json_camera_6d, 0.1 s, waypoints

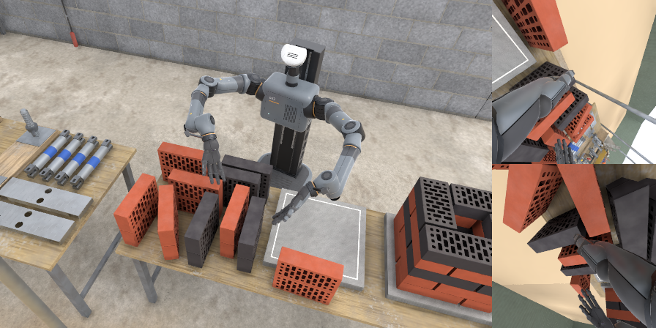R -139 28 1449, 23 70 -68, 9 68 73, 27, tips 58 103 74, 33 141 99, 6 153 102, -22 141 101. L 115 141 1337, -98 -15 -13, 19 -91 -36, 26, tips 58 -103 74, 33 -139 102, 6 -153 101, -22 -144 97. Base. Camera 1455, 5 -69 -72
{"right": {"position": [-0.139, 0.028, 1.449], "rotation": [-0.969, 0.231, -0.093, 0.092, 0.679, 0.728], "gripper": 0.027, "thumb": [0.058, 0.103, 0.074], "index": [0.033, 0.141, 0.099], "middle": [0.006, 0.153, 0.102], "ring": [-0.022, 0.141, 0.101]}, "left": {"position": [0.115, 0.141, 1.337], "rotation": [0.067, 0.376, -0.924, 0.187, -0.915, -0.358], "gripper": 0.026, "thumb": [0.058, -0.103, 0.074], "index": [0.033, -0.139, 0.102], "middle": [0.006, -0.153, 0.101], "ring": [-0.022, -0.144, 0.097]}, "base": [0.000, 0.000, 0.000]}

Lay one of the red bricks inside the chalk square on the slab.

{"right": {"position": [-0.140, 0.028, 1.449], "rotation": [-0.970, 0.227, -0.087, 0.094, 0.683, 0.724], "gripper": 0.026, "thumb": [0.058, 0.103, 0.074], "index": [0.033, 0.140, 0.099], "middle": [0.006, 0.153, 0.101], "ring": [-0.022, 0.144, 0.097]}, "left": {"position": [0.115, 0.142, 1.336], "rotation": [0.073, 0.378, -0.923, 0.189, -0.914, -0.359], "gripper": 0.026, "thumb": [0.058, -0.103, 0.074], "index": [0.033, -0.141, 0.098], "middle": [0.006, -0.153, 0.101], "ring": [-0.022, -0.145, 0.097]}, "base": [0.006, 0.000, 0.008]}
